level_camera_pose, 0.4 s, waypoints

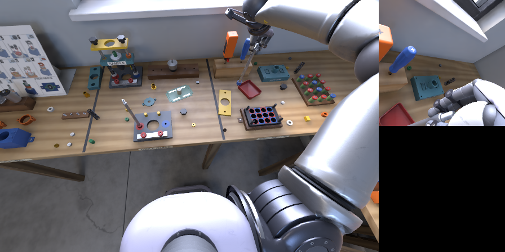R 239 366 501, 0 100 0, 80 0 59, 3, tips 13 33 104, 20 47 105, 5 50 105, -8 36 47. Base. Head -6 63. Camera 616, 0 89 45, 100 0 0
R560591375500600500580500559003t500500500i500500500m500500500r500500500 B500500500 E500500

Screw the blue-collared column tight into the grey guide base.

R537592363500600500548500588000t501513495i498494498m500492497 E500499
